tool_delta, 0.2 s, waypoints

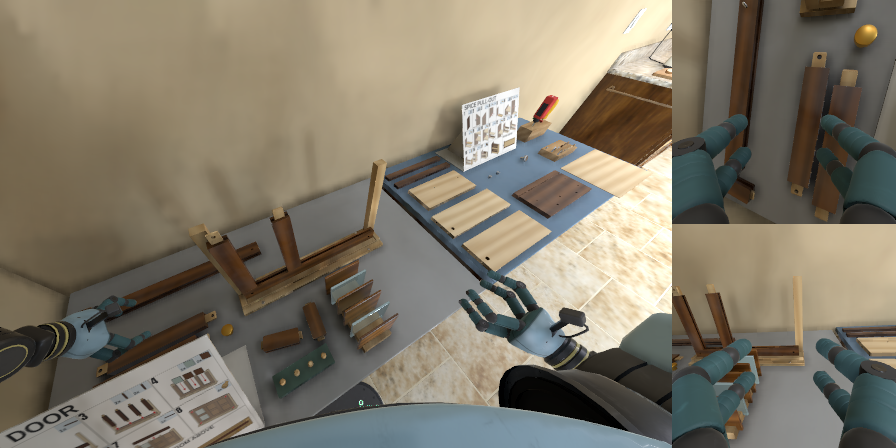R 302 447 194, -58 9 81, 82 7 57, 60, tips 19 -38 131, 19 38 131, -19 38 131, -19 -38 131. L -483 553 157, 2 90 44, 58 35 -74, 69, tips 19 43 131, 19 -42 131, -19 -42 131, -19 42 131. Base. Camera 1467, 0 77 64, 100 0 0

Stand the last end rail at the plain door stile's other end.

R500501501500500500501t500499501i500500500m500501500r500499500 L485511532475479507501t500500500i500500500m500500500r500500500 B500500500
